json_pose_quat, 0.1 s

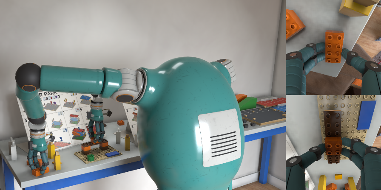R 438 178 73, -3 7 -100, -100 -9 3, 26, tips 0 -21 145, 12 22 146, -12 21 146. L 344 476 22, 1 1 -100, -96 -30 -1, 28, tips 0 23 145, 12 -22 147, -12 -22 147. Base. Camera -1074 863 714, 82 -51 -25, -53 -85 3
{"right": {"position": [0.438, 0.178, 0.073], "rotation": [0.016, -0.738, 0.674, 0.036], "gripper": 0.026, "thumb": [0.000, -0.021, 0.145], "index": [0.012, 0.022, 0.146], "middle": [-0.012, 0.021, 0.146]}, "left": {"position": [0.344, 0.476, 0.022], "rotation": [0.005, -0.805, 0.593, -0.001], "gripper": 0.028, "thumb": [0.000, 0.023, 0.145], "index": [0.012, -0.022, 0.147], "middle": [-0.012, -0.022, 0.147]}, "base": [0.000, 0.000, 0.000]}

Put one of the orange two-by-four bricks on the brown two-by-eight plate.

{"right": {"position": [0.438, 0.177, 0.065], "rotation": [0.012, -0.741, 0.671, 0.039], "gripper": 0.011, "thumb": [0.000, -0.001, 0.136], "index": [0.012, 0.005, 0.140], "middle": [-0.012, 0.003, 0.140]}, "left": {"position": [0.344, 0.477, 0.022], "gripper": 0.013, "thumb": [0.000, 0.017, 0.144], "index": [0.012, -0.018, 0.146], "middle": [-0.012, -0.018, 0.146]}}
